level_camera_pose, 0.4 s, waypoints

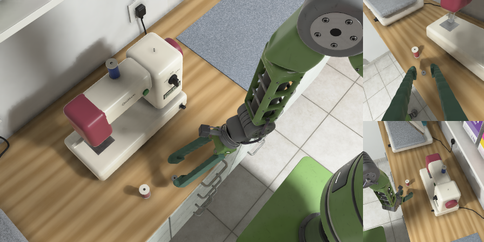R 6 983 323, -59 80 -15, -25 0 97, 52. Camera 1055, 1 90 45, 100 -1 0
R501746331441580485475500597052

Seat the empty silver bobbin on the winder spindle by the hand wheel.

R498757329441580485475500597052
